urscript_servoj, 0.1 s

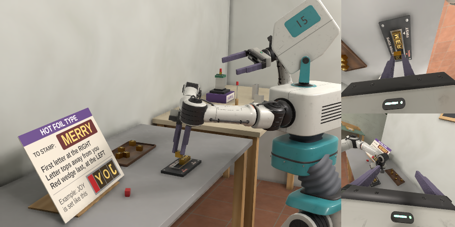R joints 78 18 -30 123 -109 76 11, 396 73 399, 39 90 -22, 91 -33 26, 128. L joints 107 70 -99 116 -92 113 -27, 365 414 76, -10 35 -93, -94 -34 -2, 25. Torso joints 275. Base. Camera -892 1556 644, 73 -64 -23, -66 -75 1
servoj([1.3542, 0.3073, -0.5161, 2.1443, -1.8970, 1.3319, 0.1861]) # right
rq_move(0) # right
servoj([1.8742, 1.2227, -1.7299, 2.0264, -1.6038, 1.9652, -0.4633]) # left
rq_move(205) # left
set_torso([0.275])
set_base([0.000, 0.000, 0.0000])

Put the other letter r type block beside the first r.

servoj([1.3549, 0.3074, -0.5165, 2.1455, -1.8982, 1.3326, 0.1879]) # right
servoj([1.8617, 1.2338, -1.7361, 2.0501, -1.5992, 1.9737, -0.3994]) # left
rq_move(225) # left
set_base([0.000, 0.000, 0.0002])
